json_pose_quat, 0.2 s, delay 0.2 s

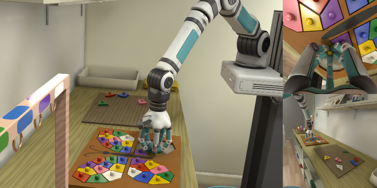R 468 435 794, 0 -1 -100, 6 -100 1, 20, tips 0 -18 146, 18 -5 146, 11 15 146, -10 15 146, -17 -5 146. Base. Camera 493 1521 1313, 3 -96 -28, -100 -5 7
{"arm": {"position": [0.468, 0.435, 0.794], "rotation": [0.003, 1.000, 0.030, 0.000], "gripper": 0.020, "thumb": [0.000, -0.018, 0.146], "index": [0.018, -0.005, 0.146], "middle": [0.011, 0.015, 0.146], "ring": [-0.010, 0.015, 0.146], "little": [-0.017, -0.005, 0.146]}, "base": [0.000, 0.000, 0.000]}

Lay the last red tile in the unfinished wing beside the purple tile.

{"arm": {"position": [0.470, 0.431, 0.815], "rotation": [0.003, 1.000, 0.022, -0.001], "gripper": 0.023, "thumb": [0.000, -0.019, 0.147], "index": [0.018, -0.006, 0.147], "middle": [0.011, 0.016, 0.147], "ring": [-0.011, 0.016, 0.146], "little": [-0.018, -0.006, 0.147]}}
